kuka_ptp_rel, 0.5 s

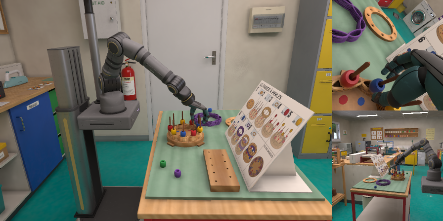R joints 58 35 34 102 18 21 -60, 520 -171 89, 0 0 -100, 98 20 0, 34, tips 12 16 105, 20 63 106, 5 63 105. Torso joints 530. Base. Camera 438 -1157 495, -7 94 -33, 100 6 -3

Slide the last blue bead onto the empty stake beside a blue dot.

PTP_REL {A1 -19.47, A2 -11.34, A3 -11.17, A4 3.94, A5 -6.74, A6 -3.10, A7 28.35}
GRIP(35.7)
SET_index({index_x 0.0, index_y 0.9, index_z 0.0})
SET_middle({middle_x 0.0, middle_y 0.9, middle_z 0.0})
